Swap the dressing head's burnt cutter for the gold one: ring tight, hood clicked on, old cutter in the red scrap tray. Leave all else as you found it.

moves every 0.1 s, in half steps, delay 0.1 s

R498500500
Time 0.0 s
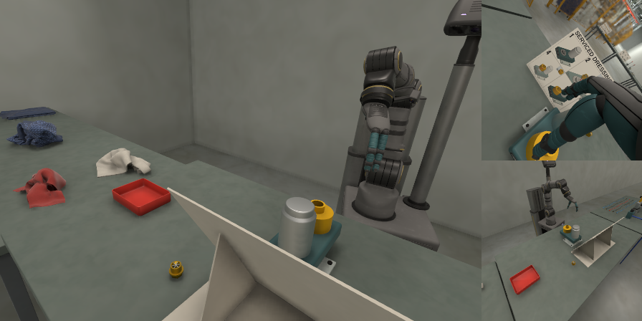C523 R572550375500600500460500408081t513490603i518589604m503590605e631525455

R498496500
R498486500e500486500
R500472498e500472500
R500456498e500456500
R500442498e498448498
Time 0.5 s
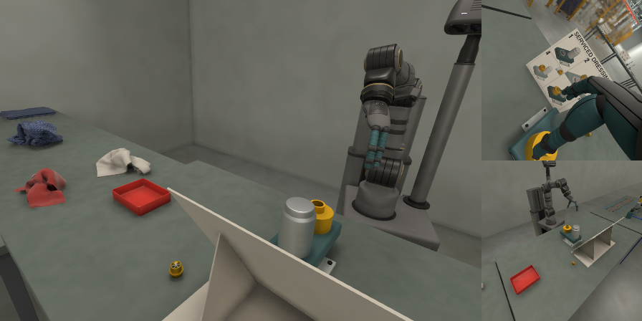C523 R572548375500600500460500408081t513490603i518589604m503590605e631522455

R498434500e498444496
R498436500e498444498
R498440500e498444498
R498444498e500444500
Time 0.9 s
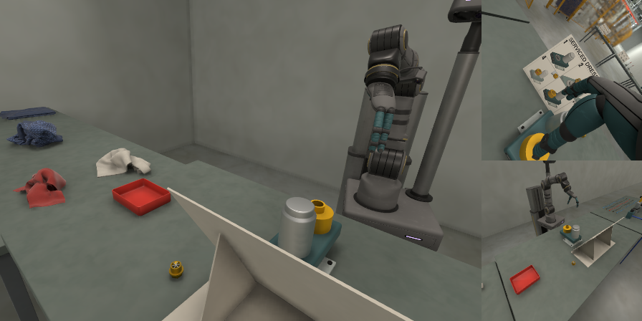C523 R572537375500600500460500408081t513490603i518589604m503590605e631513455

R498444498e500444500
R498444498e500444500
R498444500e500444500
R498444500e500444500
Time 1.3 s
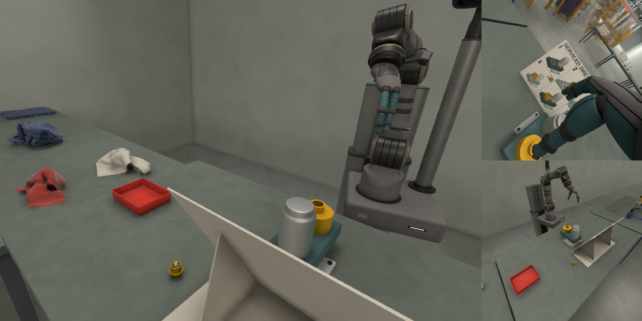C523 R572528374500600500460500408081t513490603i518589604m503590605e631504454

R498444500e500444500
R500446498e500444500
R500446498e500444500
R500450498e502444502
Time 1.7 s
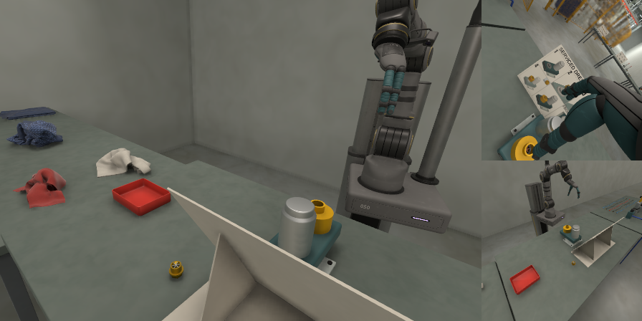C523 R572519375500600500460500408081t513490603i518589604m503590605e631495454

R498458500e502446504
R498474500e502462504
hold
hold
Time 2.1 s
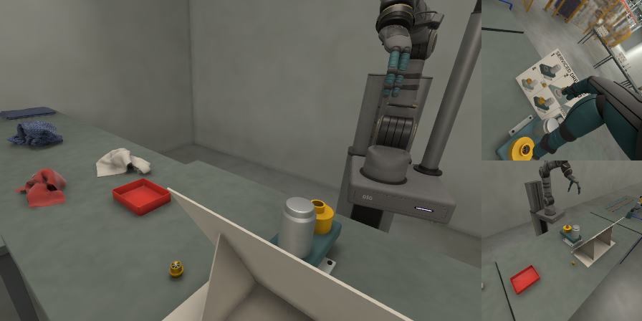C523 R572513375500600500460500408081t513490603i518589604m503590605e631488455

hold
hold
B499497502
B497490508
B494480516
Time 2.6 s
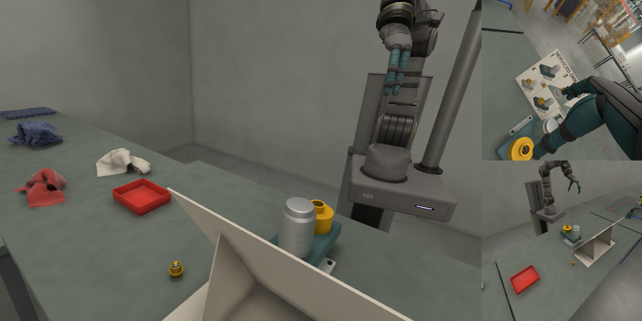C523 R573513374500600500460500408081t513490603i518589604m503590605e630488456

B490469524
B488460531
B486452537
B484445543
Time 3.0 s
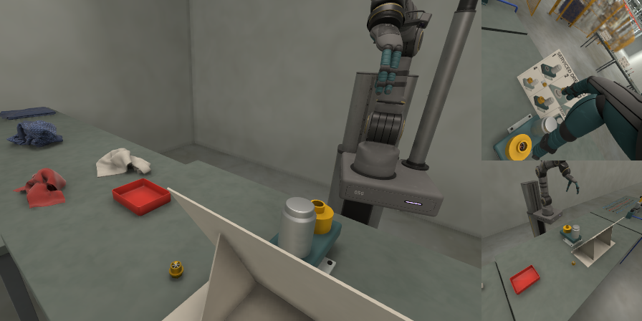C523 R568513379500600500467500406081t513490603i518589604m503590605e618488466

B482439548
B481434552
B481430554
B481428555
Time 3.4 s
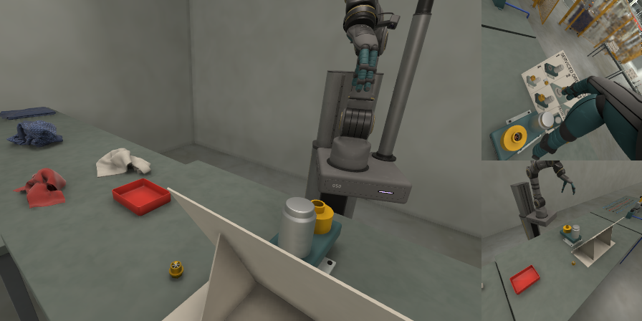C523 R560513387500600500480500402081t513490603i518589604m503590605e597488480

B481429555
B481431554
B481434552
B482438548
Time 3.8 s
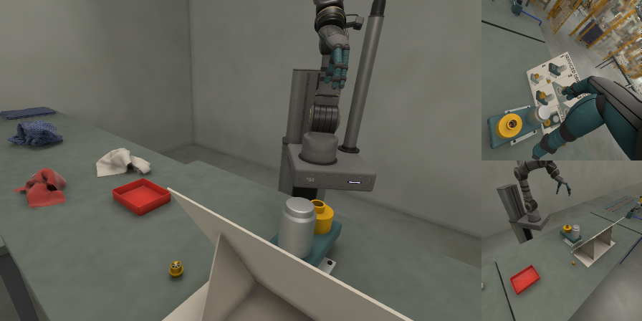C523 R549513394500600500496500400081t513490603i518589604m503590605e571488492

B484444544
B486451538
B488459532
B490468525
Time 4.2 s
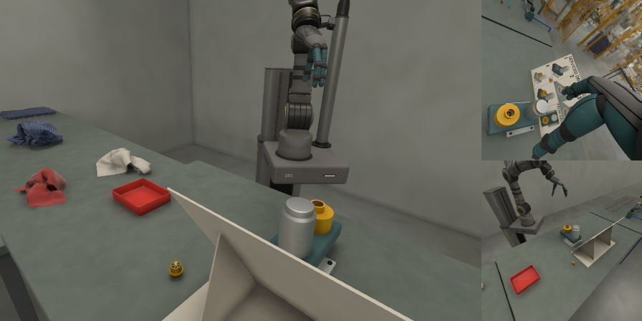C523 R539513399500600500507500400081t513490603i518589604m503590605e552488498

B493478517
B496489509
hold
hold
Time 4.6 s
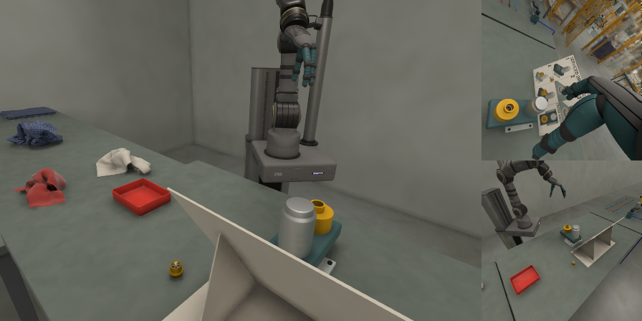C523 R536513400500600500512500401081t513490603i518589604m503590605e546488499

hold
hold
R500504498500502500500
R506522490500512500500t500503501i500498501m500499500
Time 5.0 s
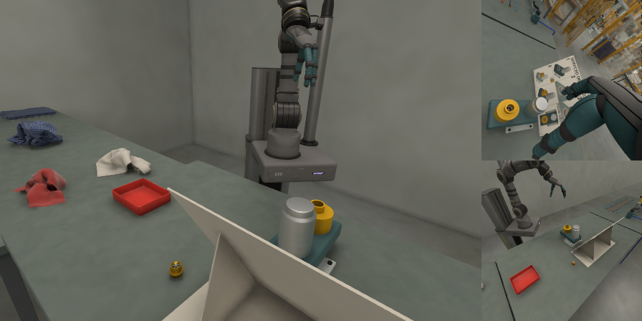C523 R536513400500600500512500401081t513490603i518589604m503590605e546488499

R515548480500526500500t500512503i500492502m500496500
R525580467500544500500t500504501i500496501m500495500
R535608457500560500500t500505500i500495500m500495500
R544628447500572500500t500502499i500497499m500495500
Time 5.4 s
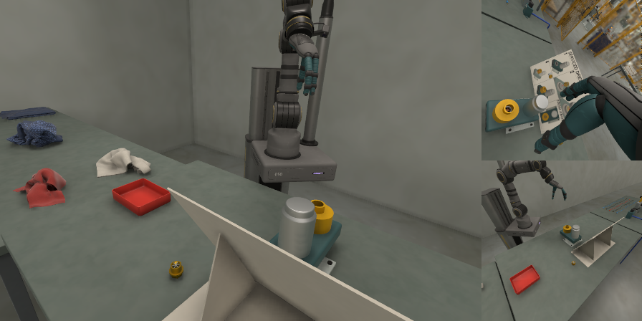C523 R539521397500600500496500400075t513497605i518583606m503586605e548488499

R546640443500578500500i500496500m500495500
R548646442500580500500t500504500i500495500m500495500
R548646442498580500500t500505500i500495500m500495500
R546638447498574502500t500505500m500495500
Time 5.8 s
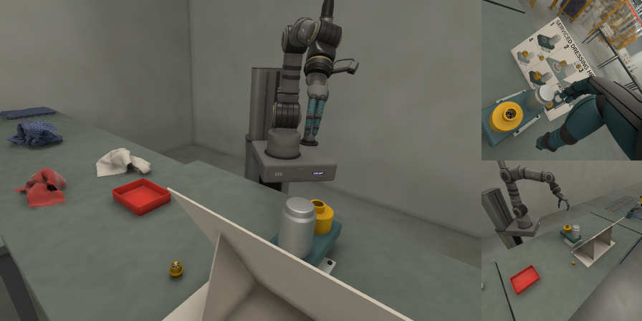C523 R546543388500600501455501411067t513500605i518578605m503580605e549488488

R538628453496564502500t500505500i500495500m500495500
R527614467498544502500t500504500m500495500
R515602480498528500500t500506500i500496500m500498500
R506584492t501520498i500487499m500494499
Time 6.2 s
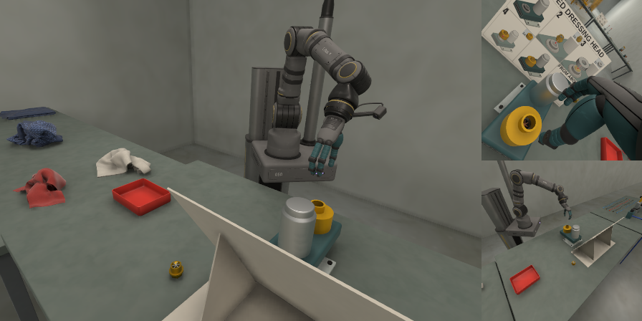C523 R552564381500600501428500430055t513505605i518573605m503574605e549491472

R502570498t500503500i500497500m500498500
R500546500t500496500i500502500
hold
Ri500504500
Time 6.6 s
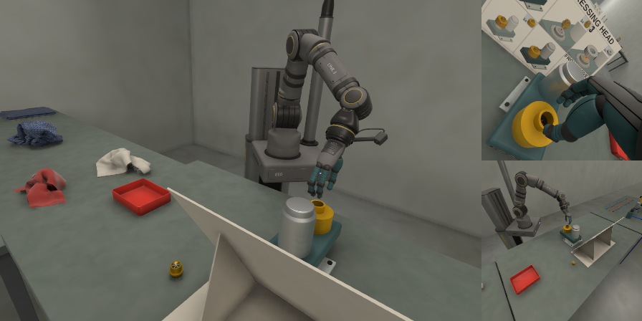C523 R553575381500600500426500433047t513511605i518569605m503571605e550493468

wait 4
R498498498
hold
hold
hold
R496508500
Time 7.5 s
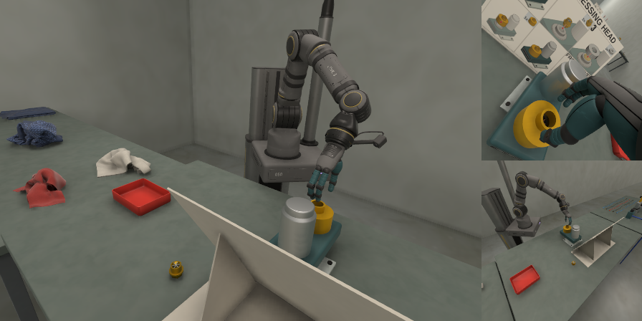C523 R552575381500600500426500433052t513507604i518571605m503572605e550493468

R494516500
R492524500
R492528500
R494530500
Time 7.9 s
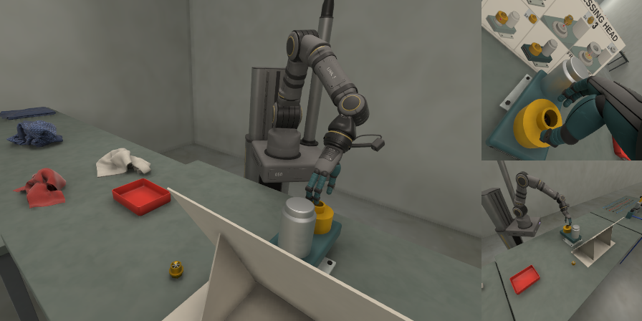C523 R552578381500600500426500433052t513507604i518571605m503572605e550494466

R494530500
R494528500
R492522500
R494514500
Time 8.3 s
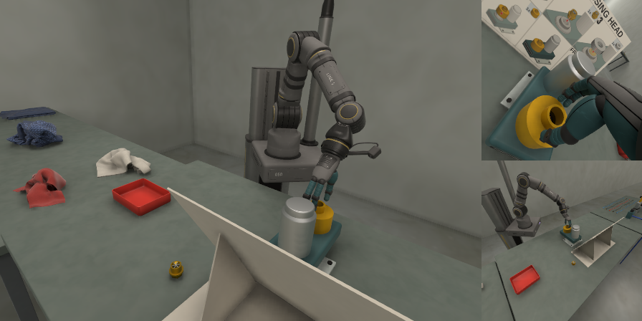C523 R551583381500600500426500433052t513507604i518571605m503572605e550494464

hold
hold
Rt500503500i500497500m500497500
Rt500506500i500495500m500495500
Ri500495500m500495500
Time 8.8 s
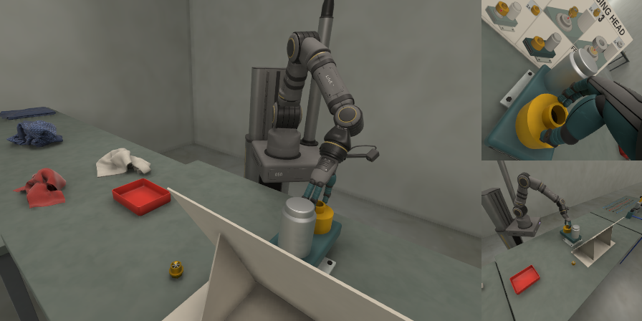C523 R550583381500600500426500433050t513508604i518570605m504570605e550495464

Rt500505500i500495500m500495500
Rt500504500i500495500m500495500
Rt500504500i500495500m500495500
Rt500504500i500495500m500495500
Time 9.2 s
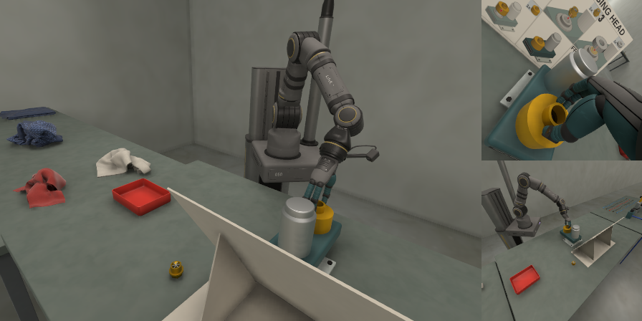C523 R550583381500600500426500433038t513514605i518564605m504564605e550495464

Rt500504500i500495500m500495500
Rt500504500i500495500m500495500
Rt500501500i500499500m500499500
Rt501514497i500491498m500496498
Rt502527492i499483495m500491497
Rt503535486i499477492m500488495
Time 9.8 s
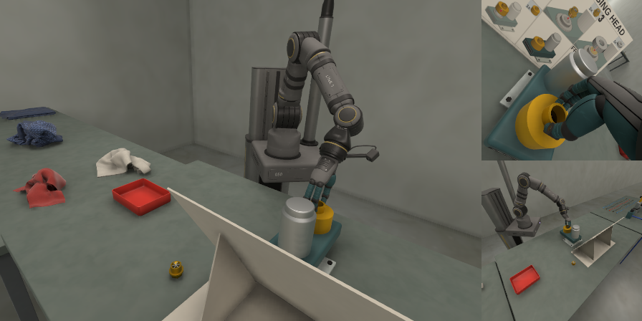C523 R551584381500600500426500433028t513519604i518559605m503560605e550495464

R500496500
R498494500t504534486i499476491m501486495
R498490500
R498488500
R498484500t503534485
R498480500
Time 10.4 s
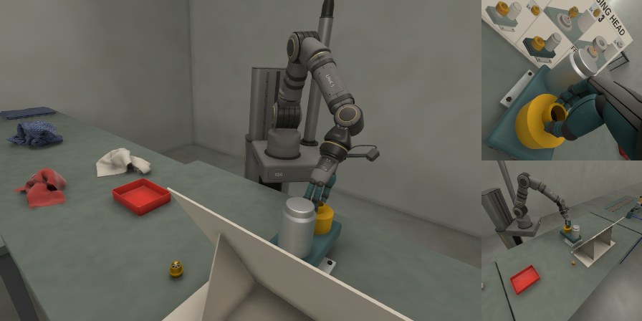C523 R550582381500600500426500433027t513519604i518559605m503560605e550494465

R498482500
R500482500
R500482500
R500484500
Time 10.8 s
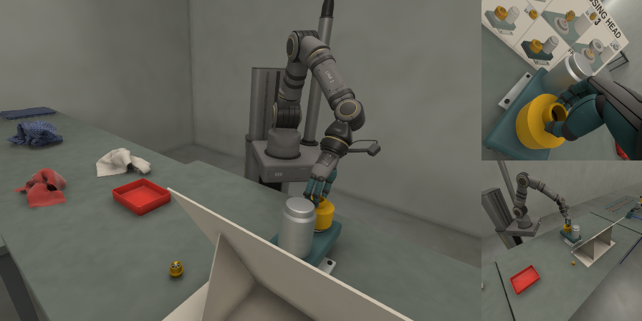C523 R550579381500600500426500433027t513519604i518559605m503560605e550494466

R498488500
hold
hold
hold
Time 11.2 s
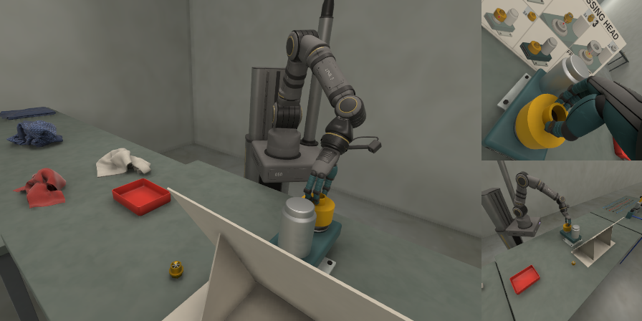C523 R550578381500600500426500433027t513519604i518559605m503560605e549493467

hold
R500472498t503531488i498479492m501487496
R508450496500498500500t502528490i499480493m501488496
R545450479500486500500t502526491i499482494m501489496
R585472463500472500500t502525492m500489497
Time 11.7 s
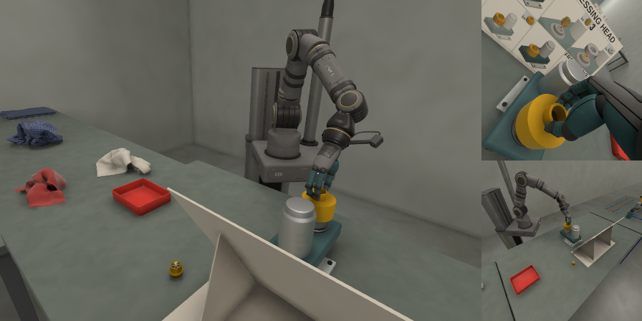C523 R552572380500600500427500432028t513519604i518559605m504560605e550493469

R624504446500460500500t502524492i499483495m500490497
R638528440500454500500i499484495
R628548446500458500500t501523493
R604562455500466500500
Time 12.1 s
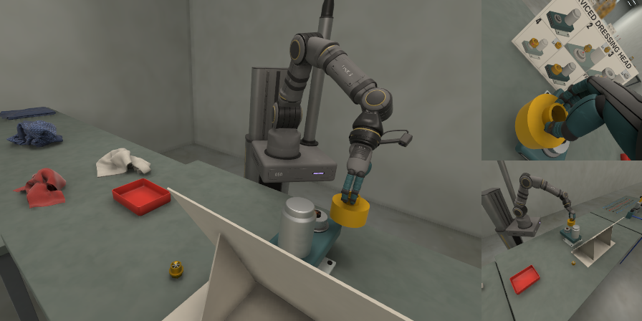C523 R572575371500600500444500417028t513519604i518559605m503560605e553497460

R569578470498478500500i499485496
R541588483498486498500
R518596493t502522493
R506594496m501491497
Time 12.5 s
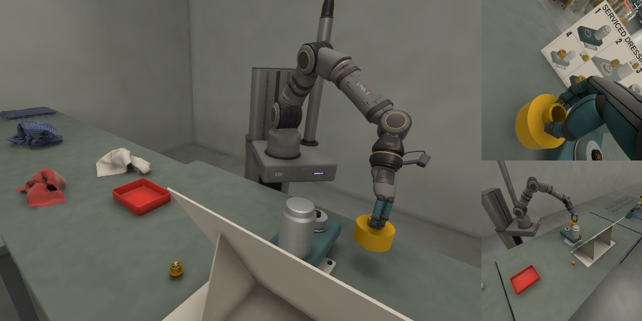C523 R581588367500600500453500412028t513519604i518559605m503560605e557503452

R502584500e511532468
R498568500
R498542502
R498520500
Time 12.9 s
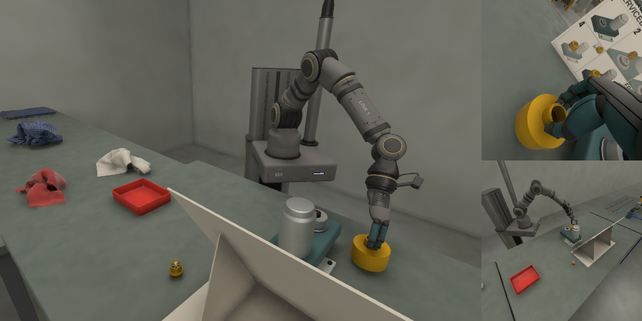C523 R581600367500600500453500412028t513518604i518559605m504560605e559508447

hold
hold
hold
R498500500t501511498i499493499m500495499
Rt500501500i500499500m500499500
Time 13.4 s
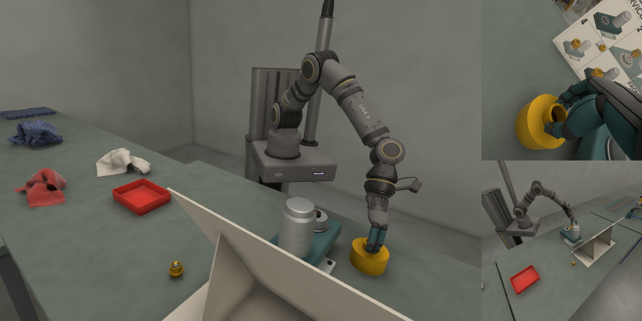C523 R581601367500600500453500412029t513518604i518559606m504560605e559508447

Rt500499500i500501500m500501500
Rt500499500i500501500m500502500
Rt500499500i500502500m500503500
Rt500498500i500503500m500503500
Rt500492500i500509500m500508500
Rt500491500i500509500m500508500
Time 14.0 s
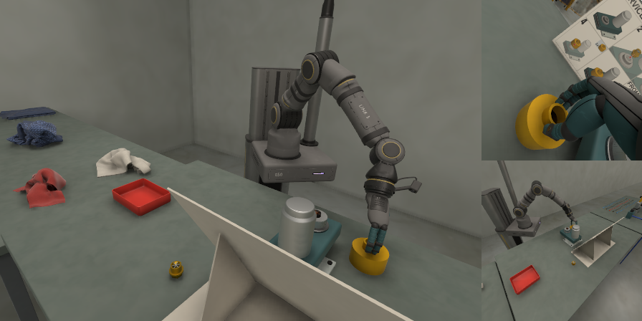C523 R581601367500600500453500412036t513515605i518562606m504563606e559508447

Rt500494500
hold
hold
hold
R498486500
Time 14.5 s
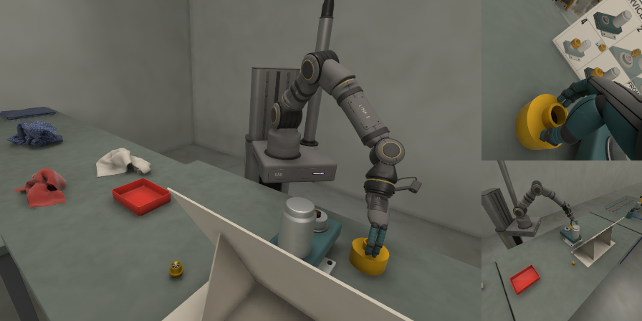C523 R581601367500600500453500412050t513508605i518570606m504571606e559508447

R496464502500498500500
R476446511500490500500t500497500i500504500m500503500
R439444526500476500500
R401450541500462500500t500495500i500505500m500505500
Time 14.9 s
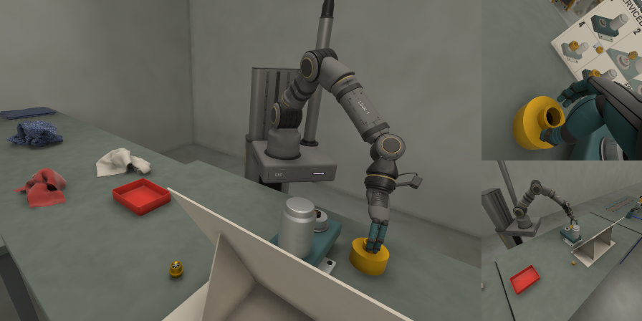C523 R580596368500600500455500411053t513507605i518572606m504572606e556504451

R372456554500450500500t500495500i500505500m500505500
R368462558502446500500t500494500i500505500m500506500
R374470556502450500500t500495500i500505500m500505500
R401490543500460500500
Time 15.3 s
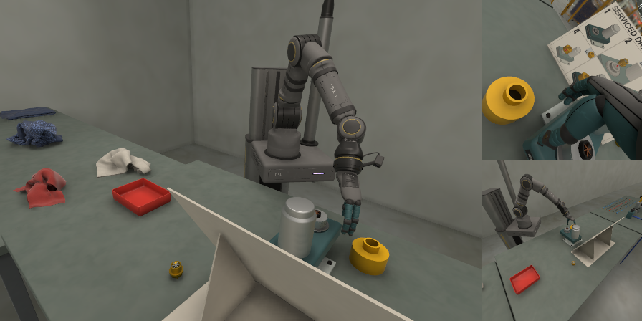C523 R561589376500600500480500402065t513501605i518578606m504578606e546494465

R437516526500474500500
R470530511
R490526504
hold
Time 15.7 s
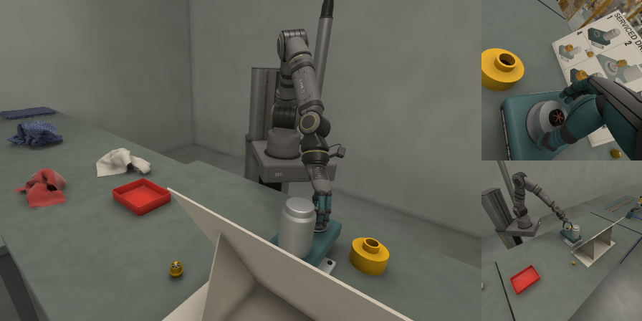C523 R551590381500600500495500400070t513498605i518581606m504580606e542494467

hold
hold
hold
R498502498
Rt500502500i500499500m500498500
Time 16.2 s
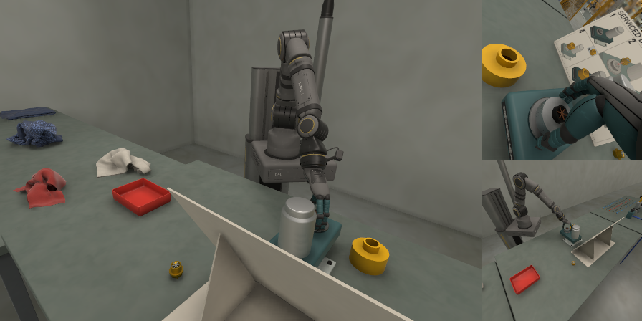C523 R551592381500600500495500400070t513498605i518581606m504580606e542494467

Rt500504500i500497500m500496500
hold
Rt500504500i500497500m500496500
Rt500504500i500497500m500495500
hold
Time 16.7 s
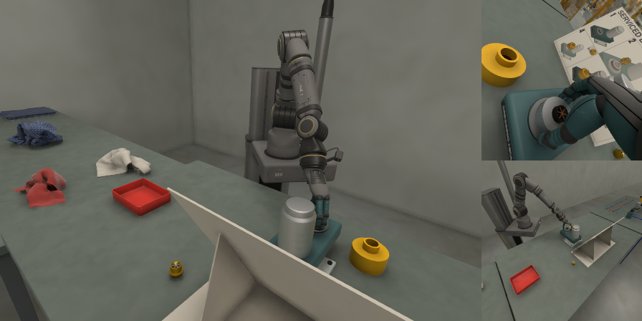C523 R550592381500600500495500400060t513503605i518577606m504575606e542494466

Rt499504500i500497500m500495500
Rt499504500m500495500
Ri500498500m500495500
Rt500498500i500497500m500499500
Rm500500499
hold
Ri500497500
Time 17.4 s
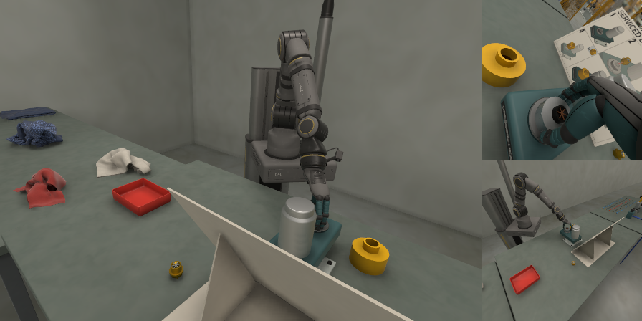C523 R550592381500600500495500400054t513504605i518571606m504571605e542494466

hold
Rt500499499i500497499
Rt500505500m500498500
Rt501520499i499489499m500493499
Rt502533494i499481497m500489498
R500500500500498500500t503535492i499478496m500488497
R500502500500488500500t503536490i499475494m500485496
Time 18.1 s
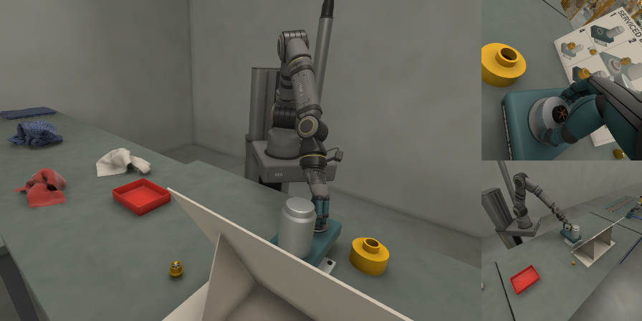C523 R550592381500600500495500400048t512508605i518569605m504570605e542494466

R500502500500474500500t503536490i499474494m500484497
R498502500500458500500
R500504502500444500500
R502504502500426500500
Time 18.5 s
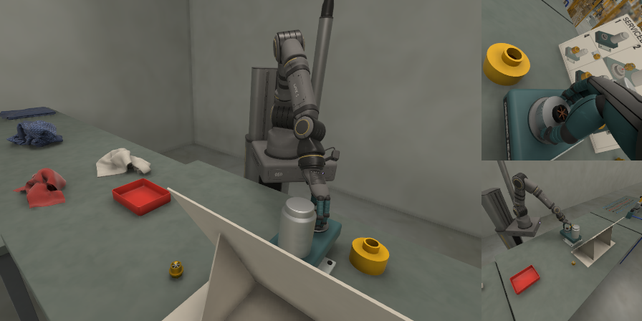C523 R550592381500600500509500400047t516509605i516569605m502568605e533496466

R504502502500410498500t497535490m502486497
R502500502500392498500
R500498502498384496500t496535490e320676486
R498498500498408496500
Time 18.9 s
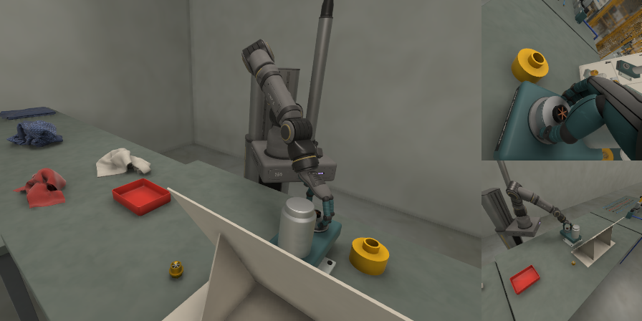C523 R551592381499600501555501416047t513509605i516569605m502568605e504513465

R496498500498444496500
hold
hold
hold
